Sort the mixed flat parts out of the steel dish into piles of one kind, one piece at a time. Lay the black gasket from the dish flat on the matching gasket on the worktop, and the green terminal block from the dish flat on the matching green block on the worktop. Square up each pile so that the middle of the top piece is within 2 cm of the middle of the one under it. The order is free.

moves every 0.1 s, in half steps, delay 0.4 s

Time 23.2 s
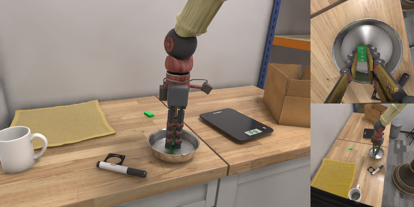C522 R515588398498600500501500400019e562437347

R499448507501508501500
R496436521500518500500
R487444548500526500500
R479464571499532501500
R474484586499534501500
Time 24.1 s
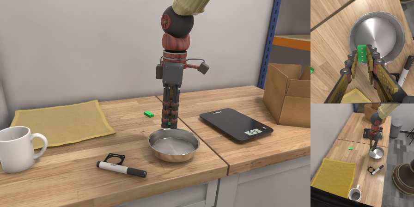C522 R511574410497600500480500402019e563436350

R474496586501534501500
R473498587503534503500
R474498586504534501500
R477500583503534500500
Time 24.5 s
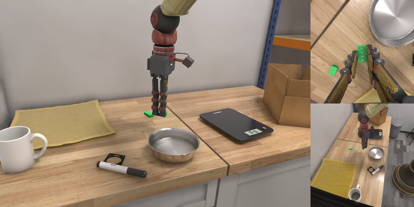C522 R505574430499600500456500410019e560449360

R478502573501534501500
R483504556501530501500
R491502536503522503500
R499498516504512501500
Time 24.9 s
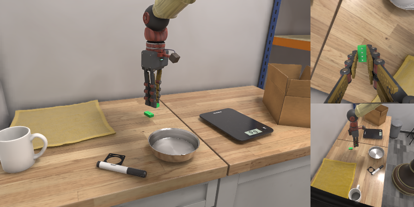C522 R499574449499600501435500424019e557468369

hold
R505494491500500500500
hold
R507498493
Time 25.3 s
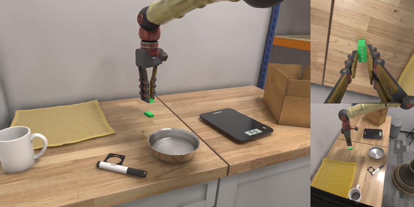C522 R494576461499600502421500438019e555485374

R507502493
R510518490501496501500
R512536484503492503500
R512544484504490501500
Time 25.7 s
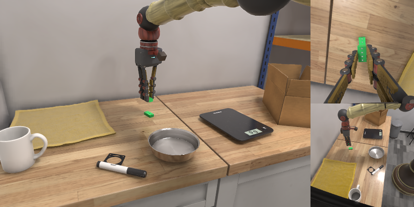C522 R494576461499600502421500439019e555486374

R507540490504492501500
R504532493501494501500
R504522496
R506506497
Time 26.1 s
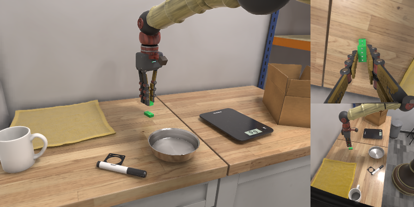C522 R495582459498600503423500436019e555484373

hold
hold
hold
R504498496500500500521
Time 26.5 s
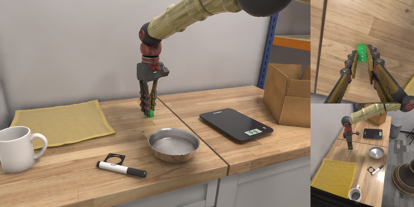C522 R495588459497600504426501433019e555487373

hold
hold
hold
hold
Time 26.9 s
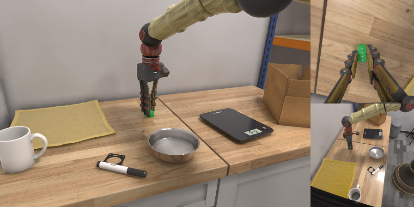C522 R495588459497600504426501433019e555487373

hold
R505490494
R505470494
R504442496
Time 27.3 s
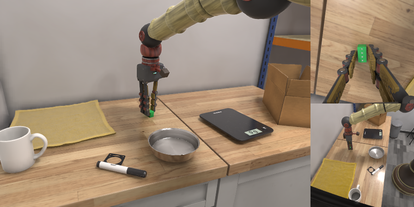C522 R495589459498600504426501433035e555487373

R503408497
R505394494
R505404494
R505430494
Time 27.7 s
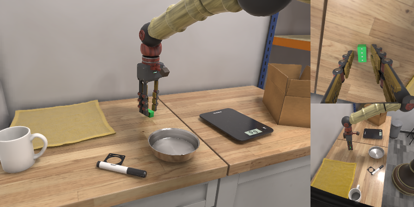C522 R496585459497600504426501433040e556482373

R504464496
hold
hold
hold
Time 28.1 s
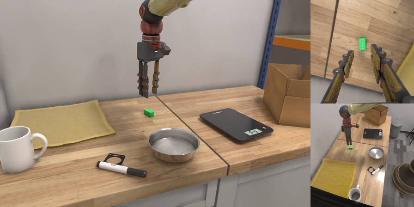C522 R496566458497600504426501433040e557470371

hold
hold
hold
R505496494
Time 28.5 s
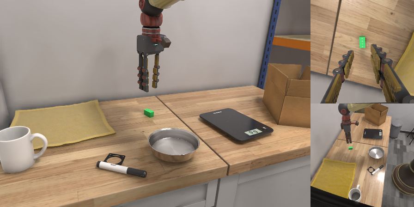C522 R495564459498600504426501433040e557470371

hold
hold
hold
hold
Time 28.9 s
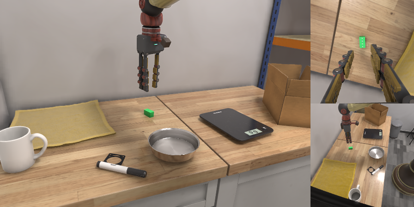C522 R496564459497600504426501433040e557470371

hold
R506494497
hold
hold
R504496496
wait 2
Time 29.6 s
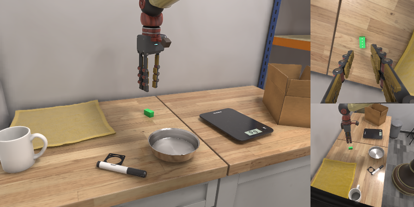C522 R496564459497600504426501433040e557469371

hold
hold
hold
hold
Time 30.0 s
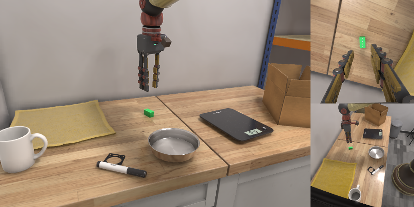C522 R496563458497600504426501433040e557469371

hold
hold
hold
hold
